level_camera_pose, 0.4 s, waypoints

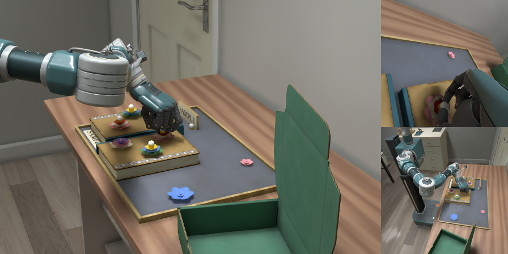R -72 653 1450, 4 100 -1, 93 -4 -36, 3, tips 18 34 106, 19 58 108, 7 45 62, -10 43 56, -22 41 51. Base. Camera 1530, 0 40 92, 100 1 0
R482663612504600499593496464003t500500500i500500500m500500500r500500500l500500500 B500500500

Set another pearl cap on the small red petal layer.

R482663612504600499593496464009t500497500i500504500m500499501 B500499500
